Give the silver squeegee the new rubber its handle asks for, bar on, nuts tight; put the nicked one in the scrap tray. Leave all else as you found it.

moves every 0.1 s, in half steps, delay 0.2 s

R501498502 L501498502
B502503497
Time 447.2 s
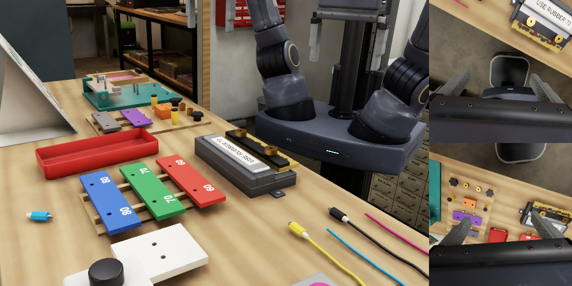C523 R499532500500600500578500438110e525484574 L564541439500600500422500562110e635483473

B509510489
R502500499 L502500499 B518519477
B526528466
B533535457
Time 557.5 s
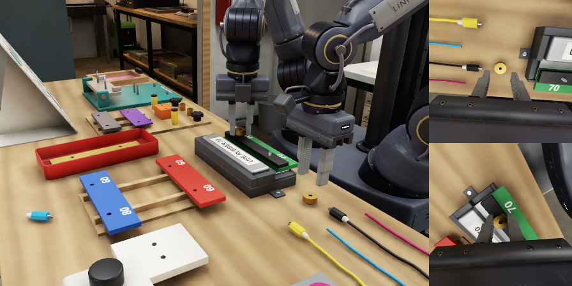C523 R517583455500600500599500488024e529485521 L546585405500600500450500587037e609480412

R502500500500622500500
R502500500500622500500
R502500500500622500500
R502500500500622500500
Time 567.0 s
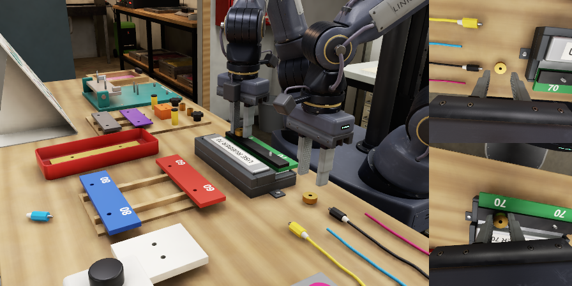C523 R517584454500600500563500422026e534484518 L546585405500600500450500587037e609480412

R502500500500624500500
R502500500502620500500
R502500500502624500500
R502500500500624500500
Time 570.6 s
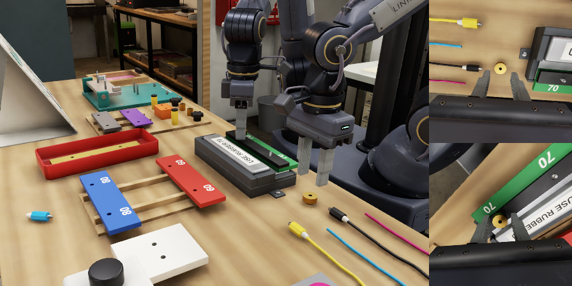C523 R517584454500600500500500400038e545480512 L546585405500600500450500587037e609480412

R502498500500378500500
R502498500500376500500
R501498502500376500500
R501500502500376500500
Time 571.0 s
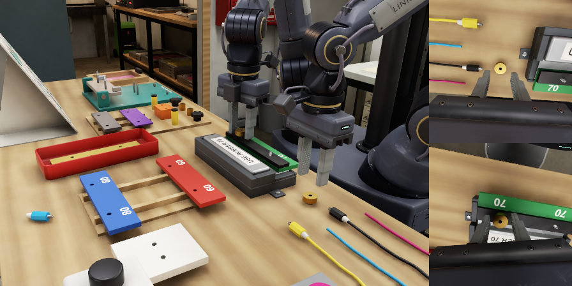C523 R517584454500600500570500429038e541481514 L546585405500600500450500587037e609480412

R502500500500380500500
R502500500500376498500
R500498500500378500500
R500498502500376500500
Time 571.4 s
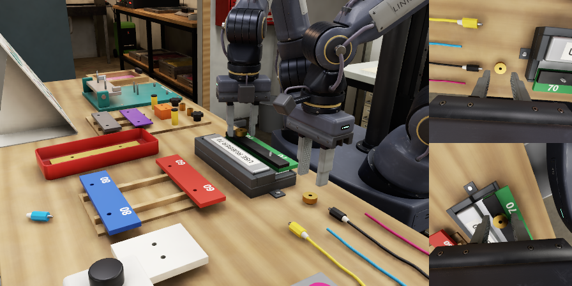C523 R517584454500600500597500523038e538482516 L546585405500600500450500587037e609480412

R501498502500376500500
R502500500500378500500e491504504
R502500500500378500500
R502500500500376500500
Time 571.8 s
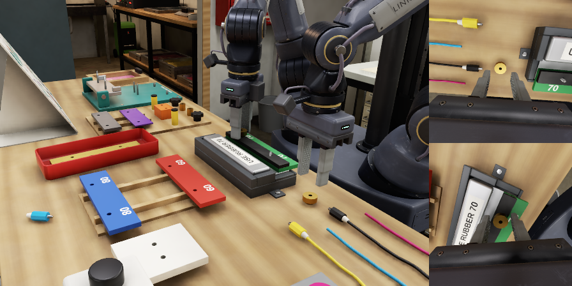C523 R517584454500600500543500590038e534483518 L546585405500600500450500587037e609480412

R502498500500376500500
R502498500500378500500
R501500502500382498500
R501500502500414498500
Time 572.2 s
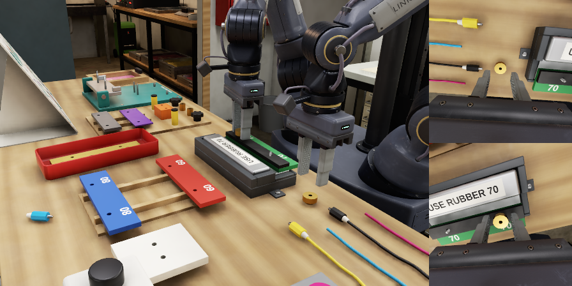C523 R517584454500600500457500590038e532484519 L546585405500600500450500587037e609480412

R502498500498444500500
R502498500498460500500
R502500500500464500500
R502500500500466500500e469516509
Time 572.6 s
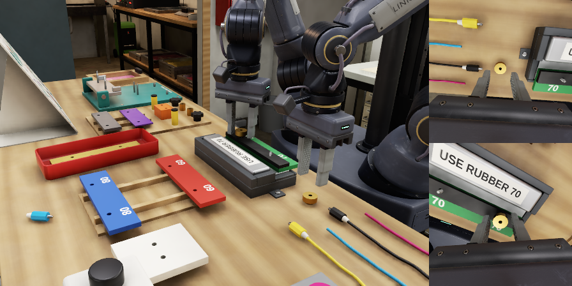C523 R517584454500600500411500545038e529485521 L546585405500600500450500587037e609480412

R502500500500466500500e437534521
R500500502500468500500e425544526
R500498502500482500500e452530517
hold
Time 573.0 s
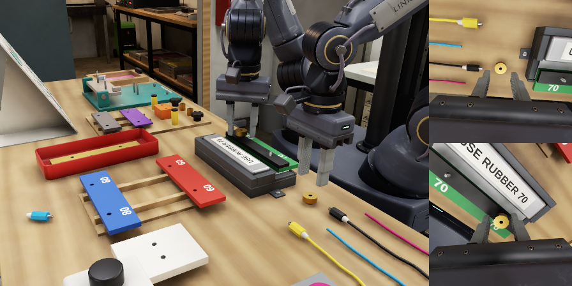C523 R518584454500600500402500520038e522489523 L546585405500600500450500587037e609480412

hold
hold
R502498500500500500462
hold
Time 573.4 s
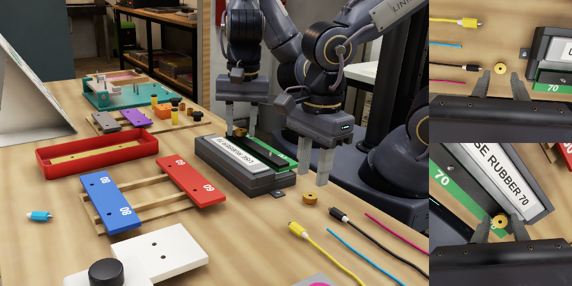C523 R517584454500600500401500512038e516493525 L546585405500600500450500587037e609480412

hold
R502500500
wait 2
R502500500500510500500
R502500500500554500500
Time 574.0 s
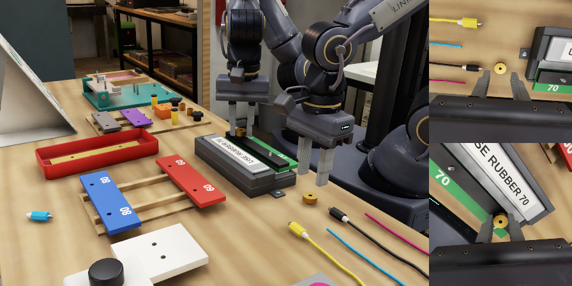C523 R517584454500600500401500512025e516493525 L546585405500600500450500587037e609480412

R502500500500598502500
R504500501500620502500
R504500501500624502500
R504500501500624502500
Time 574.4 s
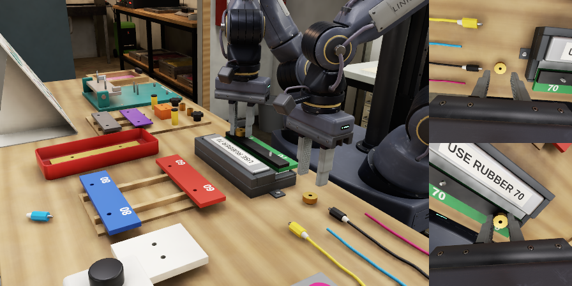C523 R517584454500600500407500537024e519491524 L546585405500600500450500587037e609480412

R504500501500624500500
R504500499500624500500
R504500499500620500500
R504500499500624500500
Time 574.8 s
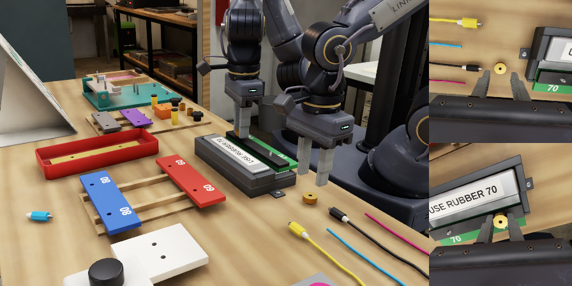C523 R517584454500600500483500598024e524488523 L546585405500600500450500587037e609480412

R504500499500624500500
R504500499502622500500
R502500499502624500500
R502500499500624500500
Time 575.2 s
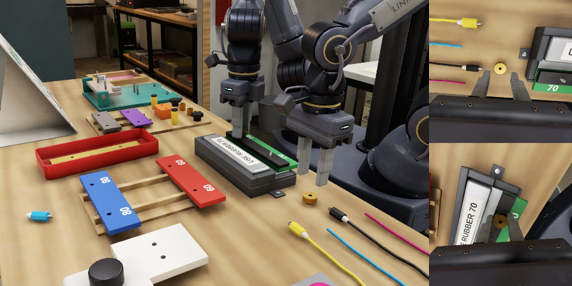C523 R517584454500600500565500576024e528486521 L546585405500600500450500587037e609480412

R502500499500622500500
R502500499500624500500
R502500499500624500500
R502500499500624500500
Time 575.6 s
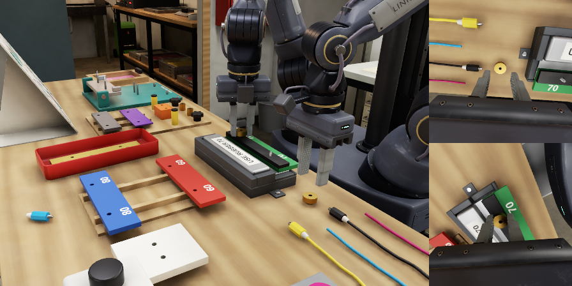C523 R517584454500600500600500508024e531485520 L546585405500600500450500587037e609480412

R502500499500622500500
R502500499500624500500
R502500499500622500500
R502500499500622500500
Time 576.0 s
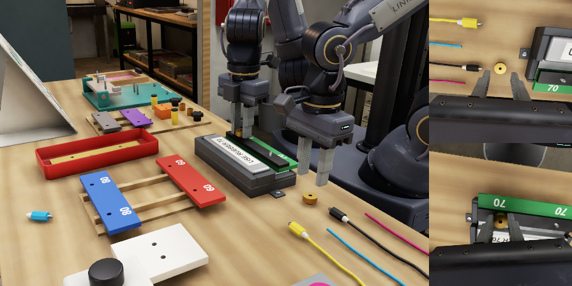C523 R517584454500600500559500419024e534483518 L546585405500600500450500587037e609480412

R502500499500624500500
R502500499500622500500
R502500500502622500500
R502500500502624500500
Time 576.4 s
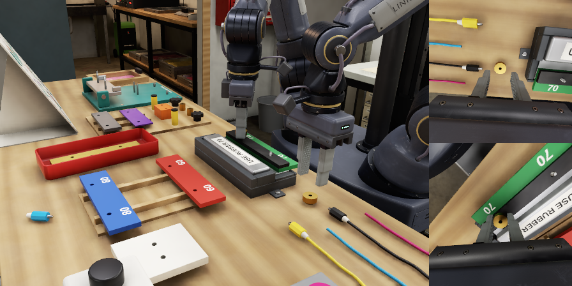C523 R517584454500600500474500404024e537482516 L546585405500600500450500587037e609480412

R502500500500622500500
R502500500500624500500
R502500500500614500500
R502500500500568500500
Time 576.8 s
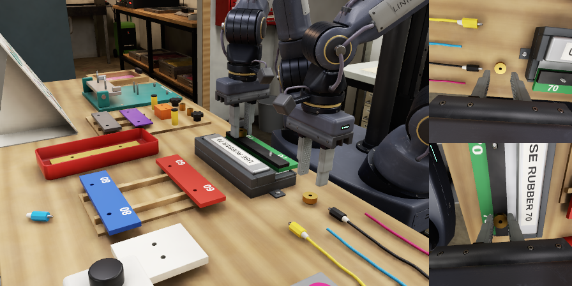C523 R517584454500600500409500459024e541481515 L546585405500600500450500587037e609480412

R502500500500524500500
R502500500500504500500
hold
R502500500500500500514
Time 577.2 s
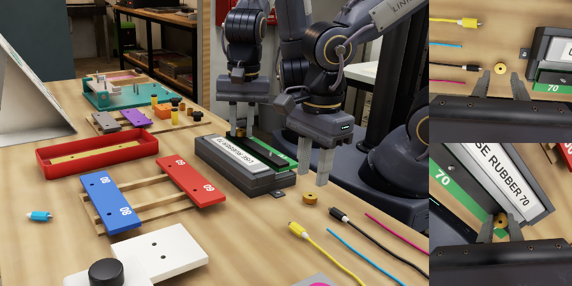C523 R517584454500600500401500512024e543481514 L546585405500600500450500587037e609480412

hold
hold
hold
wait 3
R502498500
